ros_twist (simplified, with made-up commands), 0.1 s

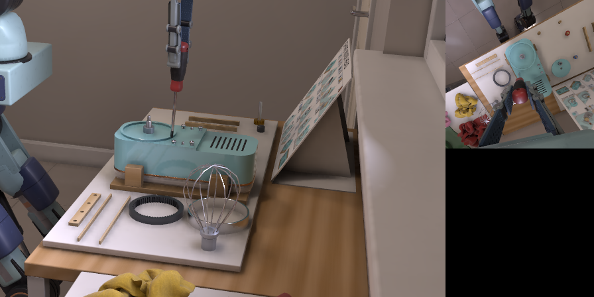R 460 -129 1029, -1 0 -100, 24 97 0, 31. Base. Camera 685 -1514 1366, -8 93 -35, 99 11 6

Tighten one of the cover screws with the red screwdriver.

twist: {linear: {x: 0.000, y: 0.000, z: 0.000}, angular: {x: 0.03, y: -0.01, z: 2.01}}
gripper: {position: 0.022}
cmd_vel: {linear: {x: 0.000, y: 0.000}, angular: {z: 0.00}}
